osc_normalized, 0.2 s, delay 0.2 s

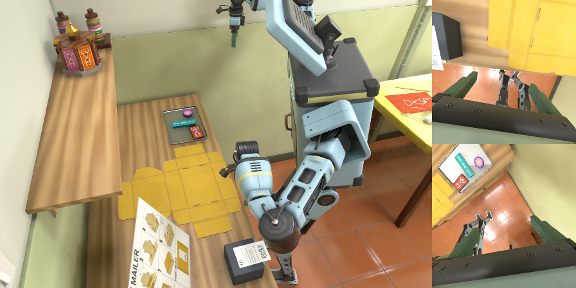R 349 -512 419, 0 1 -100, -3 -100 -1, 110. L 268 236 155, 0 -1 -100, 24 -97 1, 110. Base. Camera 297 1010 1095, 7 -74 -67, -100 -9 0

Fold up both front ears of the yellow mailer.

[-0.036, -0.045, -0.176, 0.061, 0.015, -0.091, -1.00, 0.000, 0.000, 0.000, 0.000, 0.000, 0.000, -1.00, 0.000, 0.000, 0.000]
